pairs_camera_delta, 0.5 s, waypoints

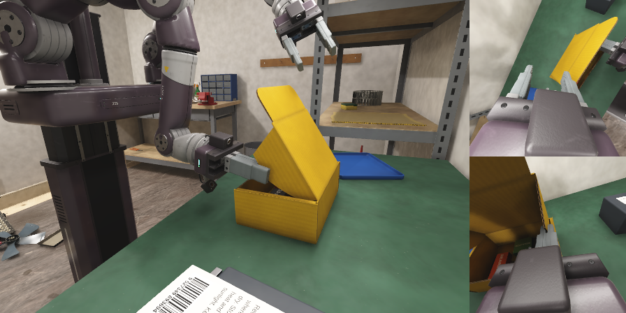R 51 29 436, 83 29 -47, -55 29 -78, 2. L 170 -214 523, 28 88 -38, -89 39 23, 60. Base. Camera 1126, -2 -96 -29

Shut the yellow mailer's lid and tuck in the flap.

R: position x=+0 y=+0 z=+0 rotation rx=-0.5 ry=+0.4 rz=-0.3 grip=-2 | L: position x=-33 y=+31 z=-48 rotation rx=+4.5 ry=+20.0 rz=+7.7 | base forward=+0 left=+0 turn_left=+0.0
